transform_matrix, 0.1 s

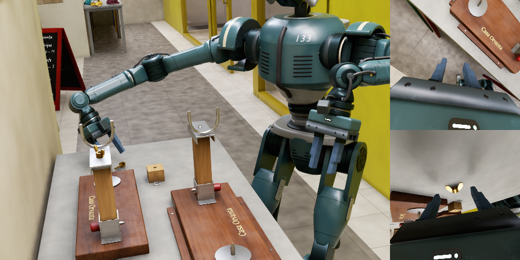R 446 -469 866, -12 57 -81, -98 -21 0, 72. L 443 288 1006, 35 -6 -94, -17 -98 0, 40. Base. Camera 1373 740 1477, -70 -63 -34, -65 76 -6
right matrix: 0.167 -0.979 -0.119 0.446 -0.792 -0.205 0.574 -0.469 -0.587 -0.002 -0.810 0.866; gripper: 0.072
left matrix: 0.921 -0.174 0.347 0.443 -0.163 -0.985 -0.060 0.288 0.352 -0.001 -0.936 1.006; gripper: 0.040
base: 0.000 0.000 0.000

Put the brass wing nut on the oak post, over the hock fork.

right matrix: 0.159 -0.979 -0.129 0.446 -0.735 -0.205 0.646 -0.472 -0.659 -0.008 -0.752 0.864
left matrix: 0.922 -0.174 0.347 0.443 -0.163 -0.985 -0.060 0.288 0.352 -0.001 -0.936 1.006
